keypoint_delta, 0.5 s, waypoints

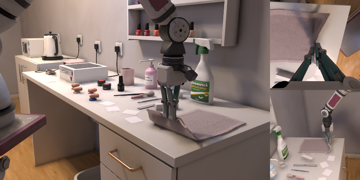R 109 253 761, -1 100 0, -80 -1 -60, 4. Camera 1073, 0 23 97, 100 0 0

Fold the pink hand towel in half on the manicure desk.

R574488560504500502497500497
